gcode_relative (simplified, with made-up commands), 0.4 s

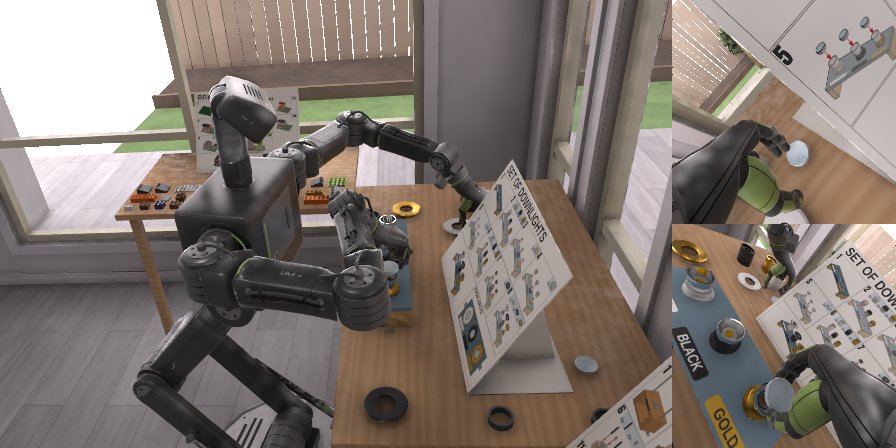R 325 95 954, -1 -1 -100, 77 64 -2, 41, tips 15 18 124, 24 73 126, 6 74 126, -10 43 56, -22 41 51. L 512 418 879, -1 0 -100, -99 14 1, 54, tips 15 -12 125, 24 -81 126, 6 -81 126, -10 -40 66, -21 -39 60. Base. Camera 567 -977 1752, -27 81 -52, 96 27 -8

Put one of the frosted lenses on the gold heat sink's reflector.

T1 G91 G1 X-1.9 Y1.6 Z-2.1 A0.0 B0.0 C0.0 S25.9
T2 G91 G1 X27.1 Y-10.4 Z-7.3 A0.1 B-0.1 C1.7 S53.4
